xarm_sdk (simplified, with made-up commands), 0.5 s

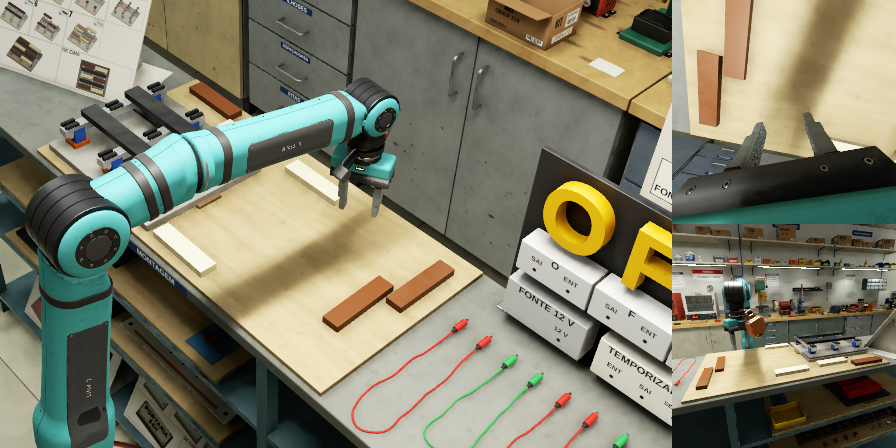R 685 -4 993, 0 1 -100, -54 84 1, 52. Camera -250 -962 2119, 51 55 -66, 77 -64 5
arm.set_servo_cartesian([684.7, -3.9, 992.6, 179.5, 0.2, -147.5])
arm.set_gripper_position(404)

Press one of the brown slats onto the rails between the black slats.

arm.set_servo_cartesian([714.0, -137.8, 973.7, 179.9, 0.1, -165.0])
